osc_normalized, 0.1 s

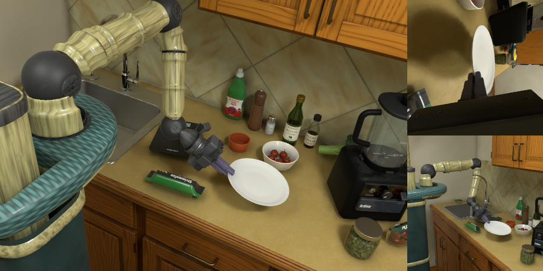R 407 -305 109, 22 -78 -58, 16 -56 81, 4. Camera -448 -562 872, 75 31 -58, 44 -89 9

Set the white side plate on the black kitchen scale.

[0.037, 0.134, 0.009, 0.000, 0.001, 0.090, 1.00]
